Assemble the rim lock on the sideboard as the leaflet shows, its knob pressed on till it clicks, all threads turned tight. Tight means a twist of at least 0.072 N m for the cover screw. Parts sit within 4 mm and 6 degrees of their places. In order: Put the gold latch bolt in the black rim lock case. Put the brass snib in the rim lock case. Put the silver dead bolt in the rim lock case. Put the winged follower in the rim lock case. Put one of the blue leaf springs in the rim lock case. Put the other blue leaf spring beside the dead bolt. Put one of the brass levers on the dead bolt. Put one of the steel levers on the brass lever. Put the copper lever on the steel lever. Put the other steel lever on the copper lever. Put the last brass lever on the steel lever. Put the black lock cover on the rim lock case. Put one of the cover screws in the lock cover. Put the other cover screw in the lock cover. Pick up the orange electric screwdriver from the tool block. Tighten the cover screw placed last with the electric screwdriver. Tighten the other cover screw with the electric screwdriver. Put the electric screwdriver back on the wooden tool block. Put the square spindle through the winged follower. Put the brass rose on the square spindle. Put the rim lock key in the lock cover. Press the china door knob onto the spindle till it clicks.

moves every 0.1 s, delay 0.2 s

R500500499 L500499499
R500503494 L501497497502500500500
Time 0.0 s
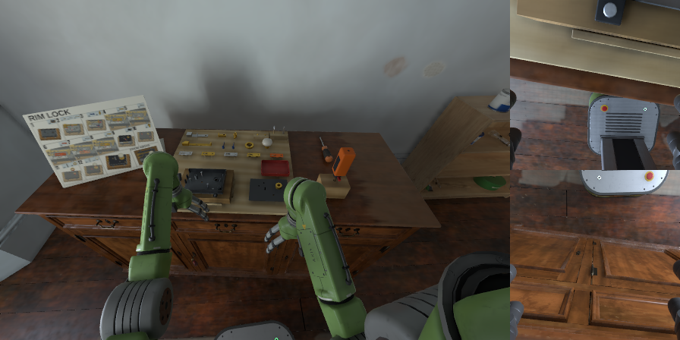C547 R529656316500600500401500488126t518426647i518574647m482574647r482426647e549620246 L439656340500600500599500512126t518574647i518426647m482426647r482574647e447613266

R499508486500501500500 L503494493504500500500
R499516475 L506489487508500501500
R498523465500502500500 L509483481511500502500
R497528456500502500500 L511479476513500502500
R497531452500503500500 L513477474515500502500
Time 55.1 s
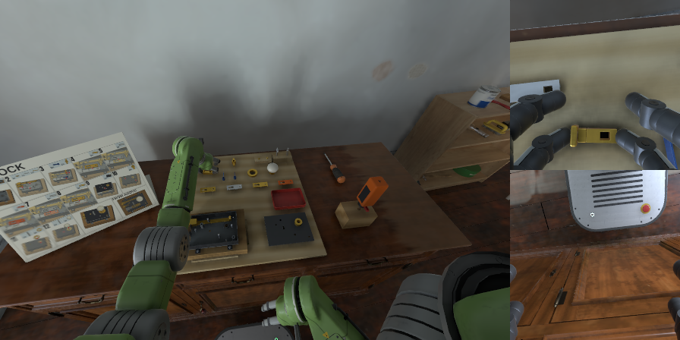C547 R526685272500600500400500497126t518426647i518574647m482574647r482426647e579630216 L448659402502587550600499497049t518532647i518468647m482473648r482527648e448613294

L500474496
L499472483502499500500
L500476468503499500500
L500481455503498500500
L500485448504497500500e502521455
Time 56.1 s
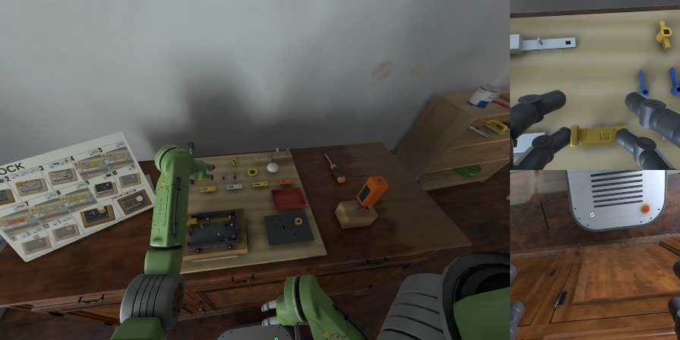C547 R526684272500600500400500497126t518426647i518574647m482574647r482426647e579630217 L448642378500582557600500502049t518532647i518468647m482473648r482527649e449621268

L500495445504497501500
L501498445504497500500
L500499446504497500500
L500501449503497500500
L500502455503498500500
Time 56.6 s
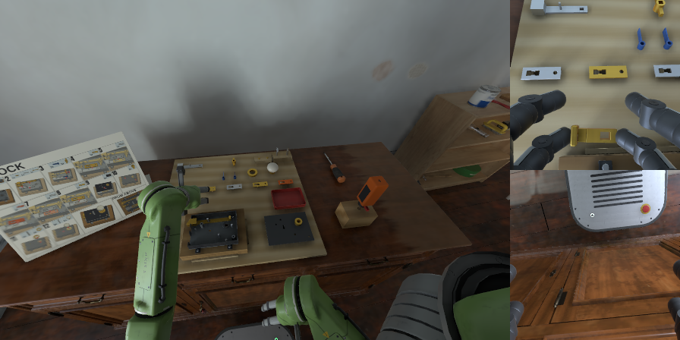C547 R526684272500600500400500497126t518426647i518574647m482574647r482426647e579630217 L448639347495577564600500507049t518532647i518468647m482473648r482527649e450626239

L500505468502498500500
L500508480501499500500
L500506491
L500503497
hold
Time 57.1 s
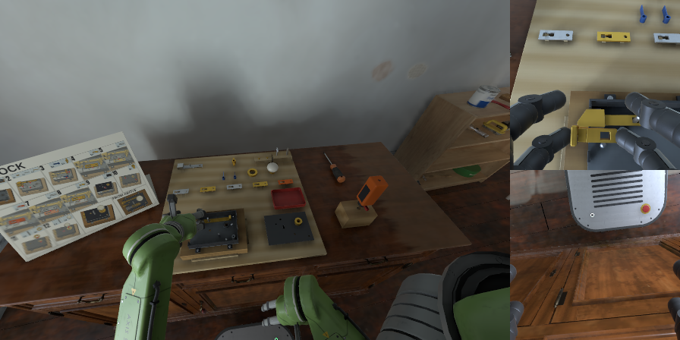C547 R526684272500600500400500497126t518426647i518574647m482574647r482426647e579630217 L448640328493573568599499511049t518532647i518468647m482473648r482527649e448626216

hold
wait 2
L500500501
hold
L499501501
hold
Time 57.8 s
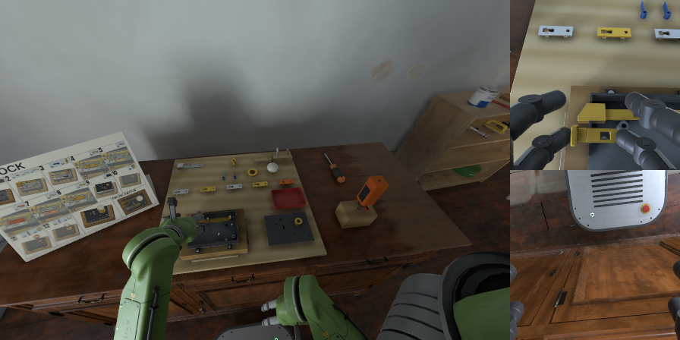C547 R526684272500600500400500497126t518426647i518574647m482574647r482426647e579630217 L448641327493573568599499511049t518532647i518468647m482473648r482527649e448626215

L500500500
hold
L500501499
L501505499
L501507498e499505498
Re500502500 L501506499e499508500
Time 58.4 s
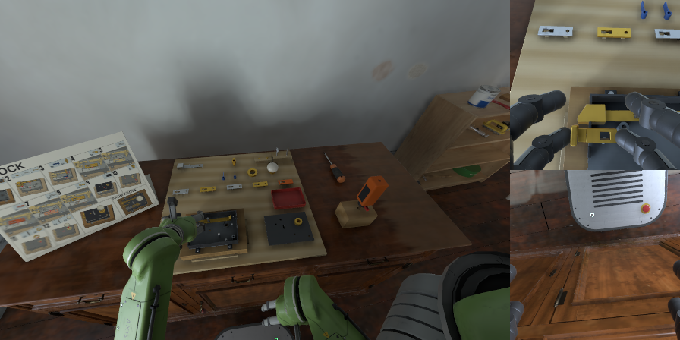C547 R526684272500600500400500497126t518426647i518574647m482574647r482426647e579630217 L448641327493573568599499511049t518532647i518468647m482473648r482527649e448626215

L500504499
L500501498
L500501498499499500500
L500500499498499500500
L500501501496500500500
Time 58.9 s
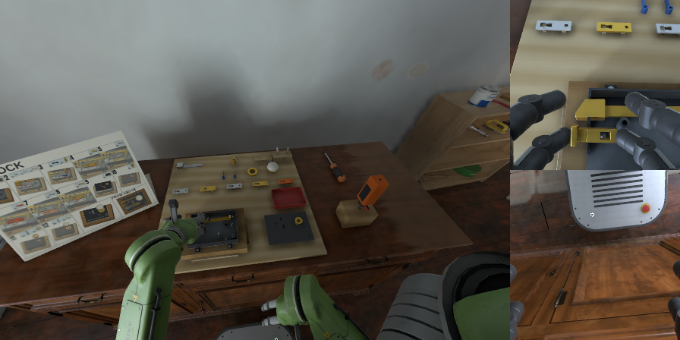C547 R526683272500600500400500497126t518426647i518574647m482574647r482426647e579629217 L448643327493573568599499511049t518532647i518468647m482473648r482527649e448627214

L500501502494500499500
L500502502493500499500
L500501502493500499500
L500501502493500499500
L499501502493500499500
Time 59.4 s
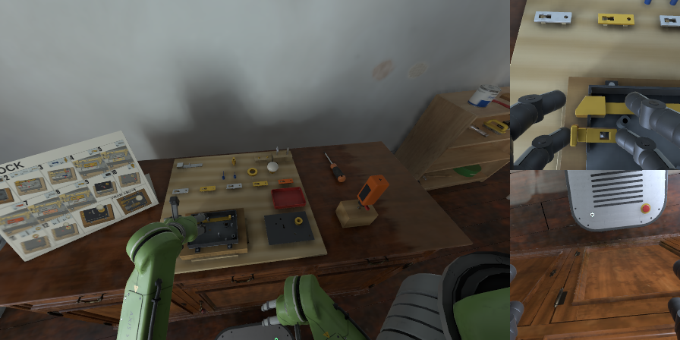C547 R526683272500600500400500497126t518426647i518574647m482574647r482426647e579629217 L448644327493578562599499512049t518532647i518468647m482473648r482527649e449626218

L499501502493500499500
L499501502493500499500
L500503502494500499500
L500505501
L500507500
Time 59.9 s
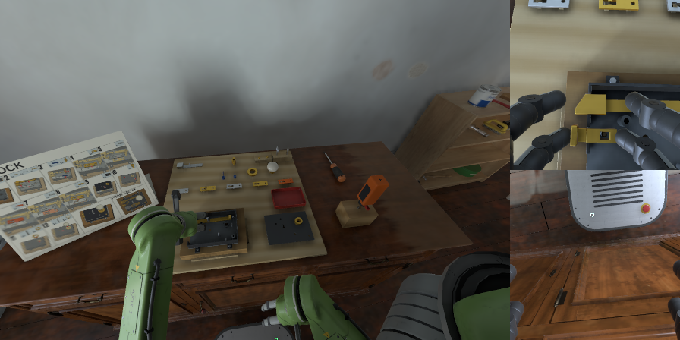C547 R526683272500600500400500497126t518426647i518574647m482574647r482426647e579629217 L448645328495586552599499512049t518532647i518468647m482473648r482527649e449624226

L499509499
L500507500
hold
hold
hold
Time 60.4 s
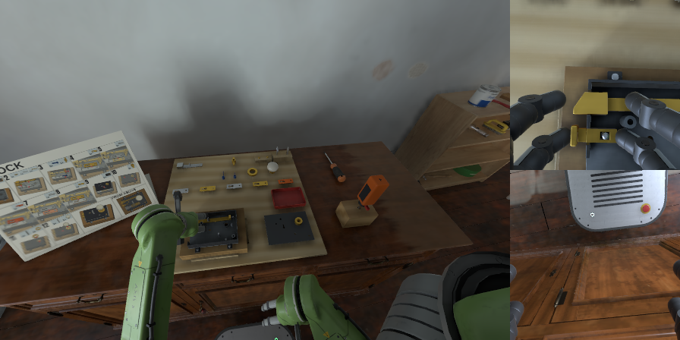C547 R526683272500600500400500497126t518426647i518574647m482574647r482426647e579629217 L448648328495587549599499512049t518532647i518468647m482473648r482527649e449624227

Lm500504499r500496499
Lm500501500r500500501
Lt500501500i500499500m500499500r500501500
Lt500502500i500498500m500499500r500502500e500503501
Lt500503500i500497500m500498500r500502499
Re500500500 L500499500t500502500i500498500m500498500r500503500e500507502
L500497500t500499500i500501500r500503500e500506503
Re500499500 L500494500t500498500m500498499e500505504
Re500498500 L499490500t500498500m500496499r500504499e500502505
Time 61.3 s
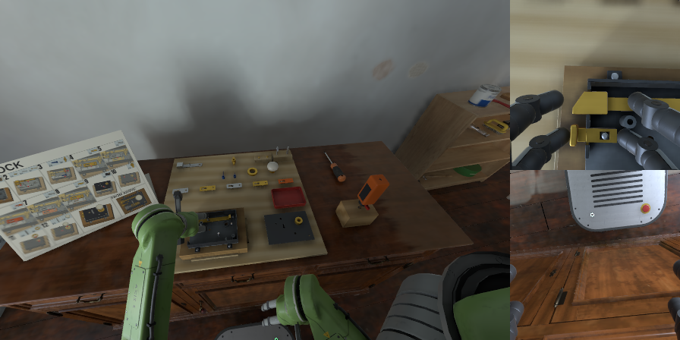C547 R526683272500600500400500497126t518426647i518574647m482574647r482426647e579629217 L448648328495587549599499512053t518535647i518465647m482470649r482529648e449625227

L499486500m500497499e500499506
L500485500m500499499r500502499e500496506
L500486500e500496506
L500491500r500500499
hold
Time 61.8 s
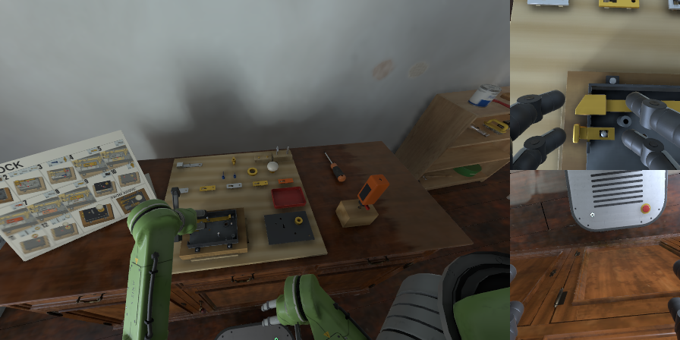C547 R526683272500600500400500497126t518426647i518574647m482574647r482426647e579628217 L448643328495587549599499512050t518533647i518467647m482467647r482533648e449626230

L500499500
hold
L499499501t500497500i500503500m500503500r500497500
L496497508t500495500i500505500m500506500r500495500
L493496517t500495500i500505500r500495500
L487497531t500495500i500505500m500506500r500495500
